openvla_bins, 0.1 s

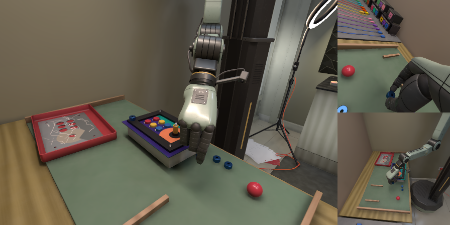R 79 100 465, -3 91 41, -28 39 -88, 6, tips 19 38 148, 21 74 150, 9 53 76, -13 51 68. Base. Camera 1166, 3 -91 -41

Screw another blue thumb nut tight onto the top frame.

126 123 127 128 110 120 0 128 128 128 128 128 128 128 128 128 128 128 128 128 128 128
